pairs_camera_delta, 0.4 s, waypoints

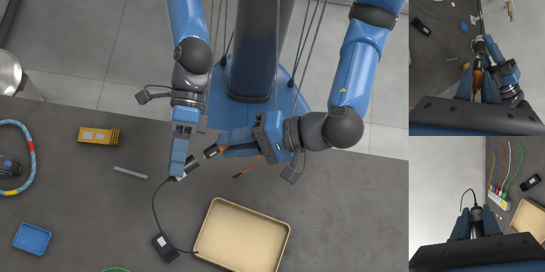R -56 66 998, -16 99 0, -9 -1 100, 27. L 44 17 998, -90 15 42, -39 -69 -60, 22. Base. Camera 1240, 0 -36 -93

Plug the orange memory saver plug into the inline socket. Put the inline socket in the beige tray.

R: position x=+0 y=+0 z=+0 grip=-27 | L: position x=-10 y=+4 z=-1 grip=-21 | base forward=+0 left=+0 turn_left=+0.0
